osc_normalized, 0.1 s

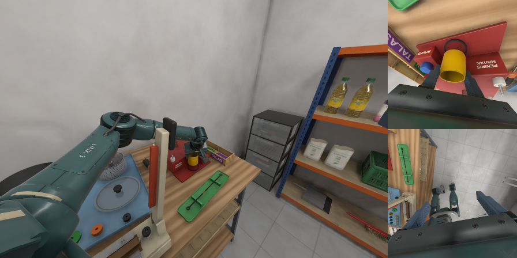R 370 -193 1306, 0 0 -100, 0 -100 0, 110. L 642 291 929, 38 32 -87, -64 77 1, 55. Base. Head 25 25. Camera 113 39 1367, 82 38 -42, 42 -91 0

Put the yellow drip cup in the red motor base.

[0.000, 0.000, 0.000, 0.000, 0.000, 0.000, -1.00, 0.000, 0.000, -0.041, 0.000, 0.000, 0.000, 0.19, 0.000, 0.000, 0.000, 0.000, 0.000]
